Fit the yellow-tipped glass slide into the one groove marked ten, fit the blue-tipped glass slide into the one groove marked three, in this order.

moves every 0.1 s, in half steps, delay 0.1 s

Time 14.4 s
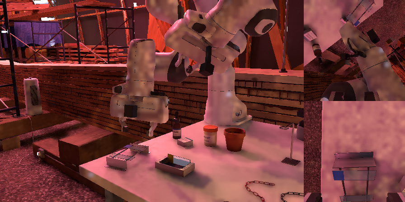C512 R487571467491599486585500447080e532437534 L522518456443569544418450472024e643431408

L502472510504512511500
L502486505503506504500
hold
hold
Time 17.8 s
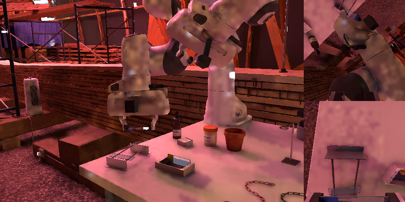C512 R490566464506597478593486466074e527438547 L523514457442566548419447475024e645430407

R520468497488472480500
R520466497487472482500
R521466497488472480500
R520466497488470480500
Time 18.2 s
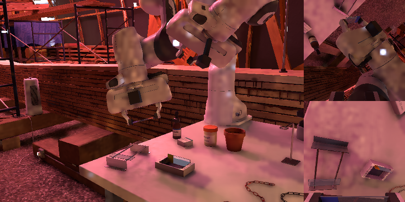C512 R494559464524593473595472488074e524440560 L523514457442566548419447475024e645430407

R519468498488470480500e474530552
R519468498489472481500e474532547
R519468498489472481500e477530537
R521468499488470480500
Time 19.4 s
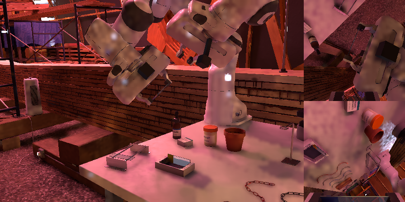C512 R508538463574566485561444556074e510458574 L523514457442566548419447475024e645430407

R520468501489470481500
R518468500489470481500
R519470498489472481500
R521470499489472481500
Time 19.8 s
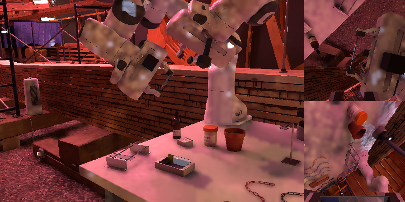C512 R512530463584555498539443572074e505464571 L523514457442566548419447475024e645430407

R518470500489470481500
R516470499491472482500
R514478498494478486500
R509484500496486491500
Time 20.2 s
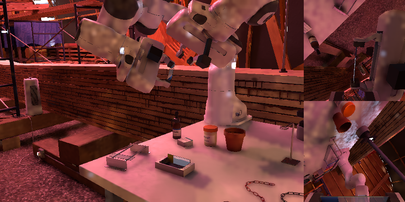C512 R516524463589544512516445582074e501469566 L523514457442566548419447475024e645430407

R504492500
R503498499498498499500
hold
R500500500
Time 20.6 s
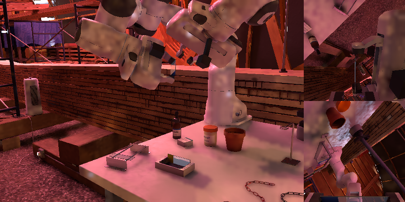C512 R517522463590541516510447584074e501470565 L523514457442566548419447475024e645430407

L499500502500500500492
L494506504
L489512508
L483518512501500503500
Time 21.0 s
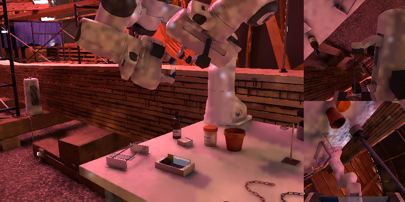C512 R517522463590541515510447584074e501470565 L521515458442566548419447475016e642432407

L478520516
L479522514
L486516515
L489510508
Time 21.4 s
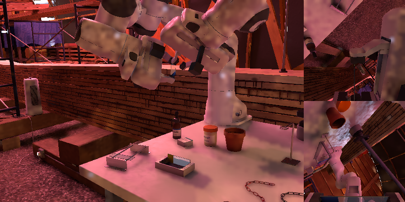C512 R517522463590541515510447584074e501470565 L518519460442565549419446475016e635436405

L493506505
L496502503
hold
hold
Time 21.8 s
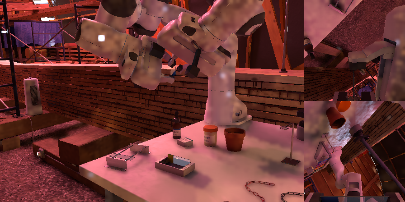C512 R517522463590541515510447584074e501470565 L516520462442565549419446475016e634437405

L500500500500500500484
hold
hold
hold
hold
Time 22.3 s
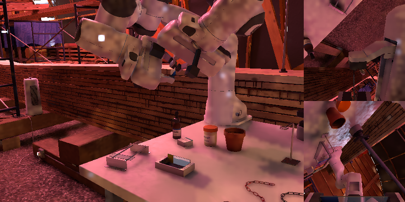C512 R517522463590541515510447584074e501470565 L517520462442565549419446475001e634437405

hold
hold
hold
R500500500500500500510
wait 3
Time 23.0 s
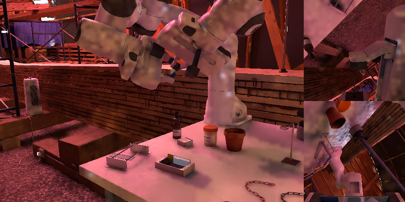C512 R517522463590541515510447584080e501470565 L517520462442565549419446475000e634437405

R497500501 L504498497
R489502504 L508492493
R478504504 L511492488499498497500
R467504503 L510498480499494493500
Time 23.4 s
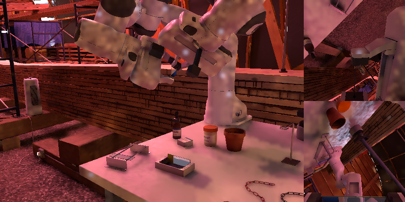C512 R514523464590541515510447584080e500470565 L518519460442565548419447475000e636435405

R455500495 L507516477498488486500
R444494487 L500534473495482479500
R438490477e486524457 L496548473494478477500
R432488470 L492552471492476476500
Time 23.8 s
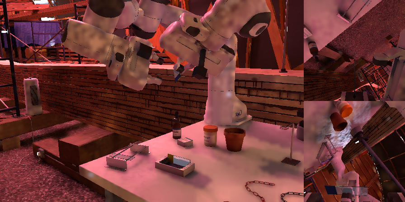C512 R502522461590541515510447584080e498474559 L518526455447575539416458466000e637434410

R440488472 L491554473492476476500
R456490480 L491554473492476476500
R475494487 L491556473492478476500
R490498493 L493556474492478476500
